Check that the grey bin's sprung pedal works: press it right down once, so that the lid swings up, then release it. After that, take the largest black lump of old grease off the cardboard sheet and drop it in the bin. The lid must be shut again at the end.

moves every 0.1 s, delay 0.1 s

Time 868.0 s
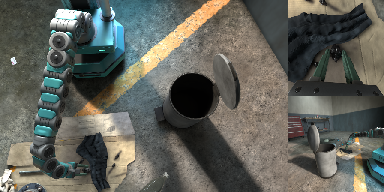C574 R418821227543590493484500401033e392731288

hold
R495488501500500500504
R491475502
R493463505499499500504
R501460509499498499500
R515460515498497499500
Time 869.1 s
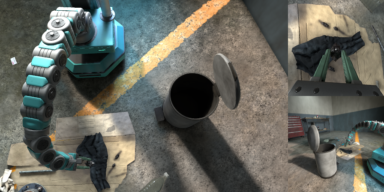C574 R430792239545588490490494401031e399691293

R539467523497494498500
R538467522497494499500
R538466522497495499500
R538468523497495498500
R538466521497495498500
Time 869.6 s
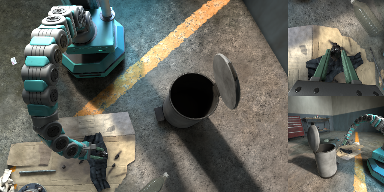C574 R451775252548587489499487401031e411670303

R538468523497495498500
R538466522497495498500
R537468524497495498500
R537466522497495498500
R538466522497495498500
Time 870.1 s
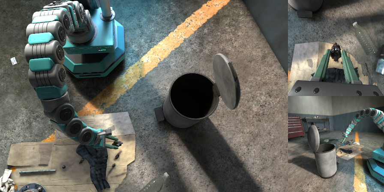C574 R471757265552584487508481402031e423654315

R537467523497495499500
R537468524497495499500
R538468523497495498500
R538466522496495498500
R538468524497495498500
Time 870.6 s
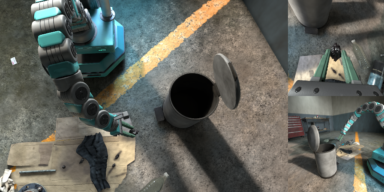C574 R492740277555583487516474405031e435640328

R539471525497495498500
R539472525496495498500
R540474526496494498500
R542478527497494498500
R543481528496494497500
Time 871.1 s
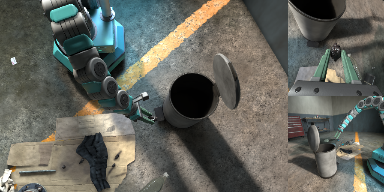C574 R514724291558580486524467409031e448631342

R544486529495494497500
R544490529495494498500
R544496529496494498500
R544502529496494497500
R541513528496494497500
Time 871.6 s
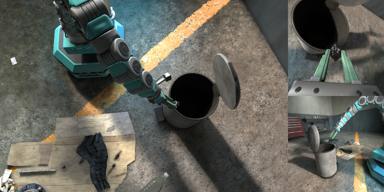C574 R538718306562577487533459415031e462628353

R537523525496495498500
R529532519497497499500
R520536513498498499500
R513531509
R508520505498499499500
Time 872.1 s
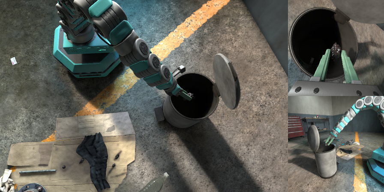C574 R556732318565575489539454420031e473639353

R504509503
hold
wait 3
R499499500500500500540
R499499500500500500540
R500499501500500500540
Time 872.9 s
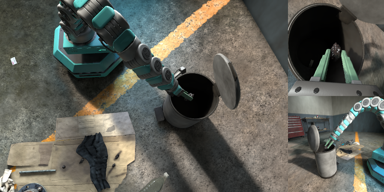C574 R559738320566574488539452421031e475643351

R500499501500500500540
R500499500500500500540
R500499500500500500536
hold
R499498500
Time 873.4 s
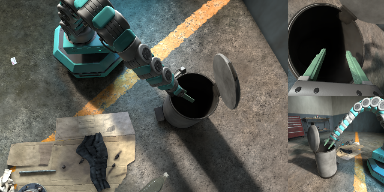C574 R559738320566574488539453421062e475643351

hold
hold
R500497501
R501486501497497500500
R501472502493493501500
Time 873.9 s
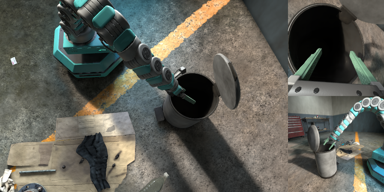C574 R559738320566574488540453421080e475643351

R501458503490490502500
R502449503489488502500
R502447503489487502500
R501448504489486503500
R502447503488487502500
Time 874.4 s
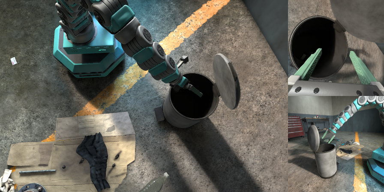C574 R560716321566574487555442440080e474629362

R502446503488487502500
R502447505488486502500
R504447504488487502500
R509450505489488502500
R516454506491489501500
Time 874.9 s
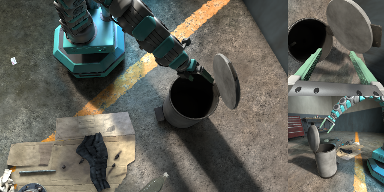C574 R561687323565575486569434470080e471617372

R527467508494492500500
R536481509497496500500
R538498509
R532509508
R524515506
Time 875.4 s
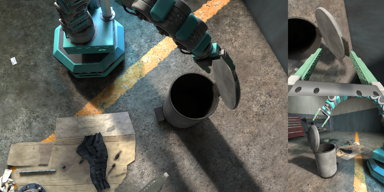C574 R576673327565575486574434486080e481618373

R516513504
R507506503
hold
hold
hold
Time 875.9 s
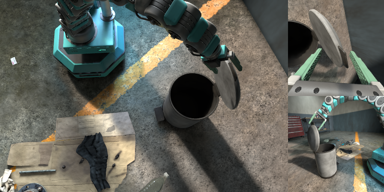C574 R584679329565575487573433485080e487622372

R489500498
R477501495
R468503491
R465507487
R463516482
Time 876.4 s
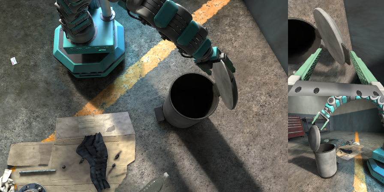C574 R575679327566574487572433485080e480619373

R463519477500500500500
R463523477499500497500
R463528483498500495500
R465532488498500493500
R467534493498500492500e458518474
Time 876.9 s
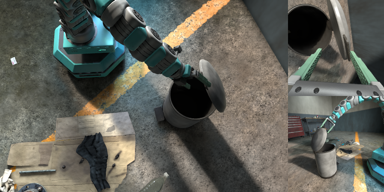C574 R555692316570570486569429486080e464619364

R471535496498500492500e460525473
R475536496498501492500e461532471
R480536496498501493500e463540469
R484534497498500494500e463545471
R488532500499499495500e470546475
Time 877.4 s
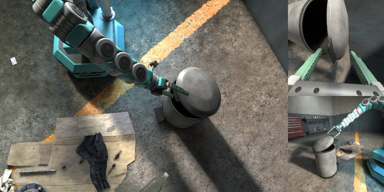C574 R541711313580557484556418488080e440636347

R492529499499500497500
R495525500499500498500
R496523500
R487516503500500502500
R472507506501500505500
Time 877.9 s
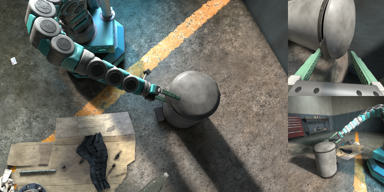C574 R537727312584551483550414490080e428659337

R461499507501500507500
R457494508502500508500
R462493508502500507500
R471495505502500505500
R483498502501500504500
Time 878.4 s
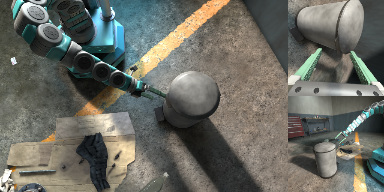C574 R518728316578560484559420489080e418647343

R493499501
hold
hold
hold
hold
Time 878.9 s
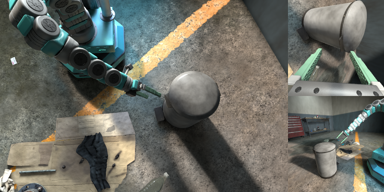C574 R514728317576563484562422488080e418643345

R499498500
R499497500
R500498501
hold
hold
hold
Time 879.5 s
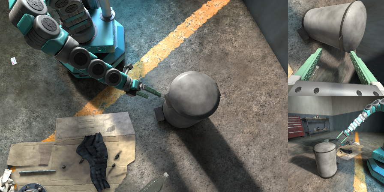C574 R514727317576563484562422488080e418642345

hold
hold
hold
hold
hold
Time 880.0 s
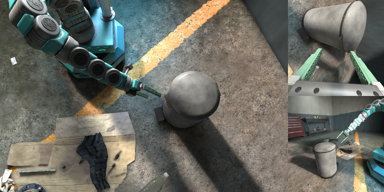C574 R514727317576563484562422488080e418642345

hold
hold
hold
hold
hold
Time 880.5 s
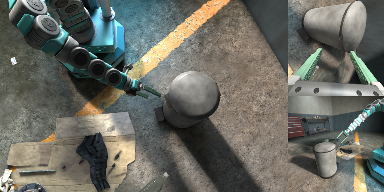C574 R514727317576563485562422488080e418642345

done
